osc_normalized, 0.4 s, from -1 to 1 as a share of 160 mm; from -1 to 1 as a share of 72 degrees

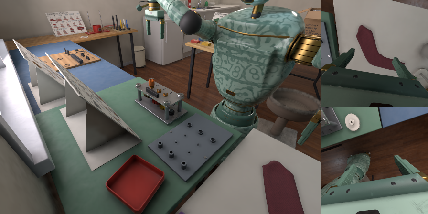R 399 -407 255, 0 0 -100, 0 -100 0, 110. L 533 439 154, 0 0 -100, 0 100 0, 110. Base. Camera 981 371 461, -50 -63 -59, -78 63 -1

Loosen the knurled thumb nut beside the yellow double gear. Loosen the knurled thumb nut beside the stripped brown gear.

[0.000, 0.000, 0.000, 0.000, 0.000, 0.000, -1.00, 0.000, 0.000, 0.000, 0.000, 0.000, 0.000, -1.00, 0.230, -0.068, -0.023]
